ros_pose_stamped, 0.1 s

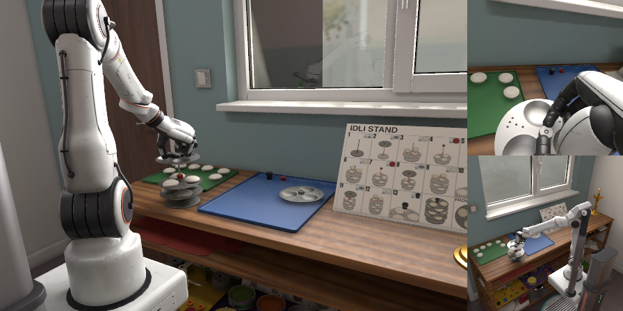R 582 259 988, 22 31 -92, 82 -57 0, 5, tips 25 47 154, 25 84 156, 9 64 89, -14 61 79, -31 59 72. Base. Camera -337 -601 1312, 80 54 -25, 54 -84 -6
pose: {position: {x: 0.5818, y: 0.2594, z: 0.9883}, orientation: {x: -0.870, y: -0.452, z: -0.173, w: 0.090}}
gripper: {position: 0.0052}
thumb: {thumb_x: 0.0248, thumb_y: 0.0474, thumb_z: 0.1540}
index: {index_x: 0.0253, index_y: 0.0841, index_z: 0.1564}
middle: {middle_x: 0.0089, middle_y: 0.0638, middle_z: 0.0888}
ring: {ring_x: -0.0141, ring_y: 0.0612, ring_z: 0.0792}
little: {little_x: -0.0311, little_y: 0.0594, little_z: 0.0718}
base: {forward: 0.0000, left: 0.0000, turn_left: 0.000}

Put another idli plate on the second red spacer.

pose: {position: {x: 0.5824, y: 0.2594, z: 0.9664}, orientation: {x: -0.870, y: -0.452, z: -0.174, w: 0.090}}
gripper: {position: 0.0000}
thumb: {thumb_x: 0.0266, thumb_y: 0.0608, thumb_z: 0.1481}
index: {index_x: 0.0278, index_y: 0.0707, index_z: 0.1494}
middle: {middle_x: 0.0090, middle_y: 0.0638, middle_z: 0.0894}
ring: {ring_x: -0.0143, ring_y: 0.0613, ring_z: 0.0790}
little: {little_x: -0.0303, little_y: 0.0591, little_z: 0.0723}
